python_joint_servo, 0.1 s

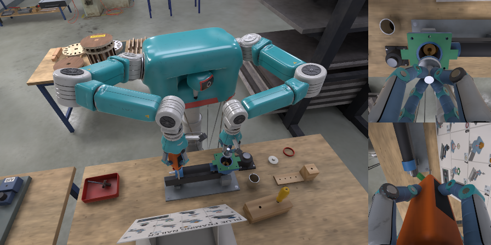R joints 104 54 -89 102 110 -81 124, 443 -167 386, 0 -1 -100, 52 -86 1, 35, tips 0 -24 122, 24 0 122, 0 25 122, -24 0 122. L joints 88 34 -82 106 -90 81 38, 385 59 269, 0 1 -100, 63 -77 0, 9, tips 0 11 123, 12 0 122, 0 -12 122, -11 0 123. Torso joints 583. Base. Camera 822 -202 962, -67 13 -73, 23 97 -5
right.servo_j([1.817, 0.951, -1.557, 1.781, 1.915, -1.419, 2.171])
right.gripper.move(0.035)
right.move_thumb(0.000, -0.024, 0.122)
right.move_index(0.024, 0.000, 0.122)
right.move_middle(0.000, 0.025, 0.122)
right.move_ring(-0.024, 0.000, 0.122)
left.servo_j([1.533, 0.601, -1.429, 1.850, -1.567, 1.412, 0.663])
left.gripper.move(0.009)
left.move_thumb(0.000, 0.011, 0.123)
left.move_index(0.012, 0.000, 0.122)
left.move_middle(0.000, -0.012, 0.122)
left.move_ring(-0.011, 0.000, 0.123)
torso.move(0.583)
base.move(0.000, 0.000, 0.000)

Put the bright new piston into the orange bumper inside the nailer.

right.servo_j([1.818, 0.951, -1.556, 1.782, 1.917, -1.421, 2.171])
right.gripper.move(0.020)
right.move_thumb(0.000, 0.008, 0.101)
right.move_index(-0.019, -0.003, 0.088)
right.move_middle(0.001, -0.017, 0.089)
right.move_ring(0.018, -0.003, 0.089)
left.servo_j([1.537, 0.598, -1.434, 1.857, -1.584, 1.409, 0.676])
left.gripper.move(0.000)
left.move_thumb(0.000, -0.006, 0.113)
left.move_index(-0.011, 0.000, 0.108)
left.move_middle(0.000, 0.011, 0.107)
left.move_ring(0.012, 0.000, 0.107)
base.move(0.000, 0.000, -0.001)
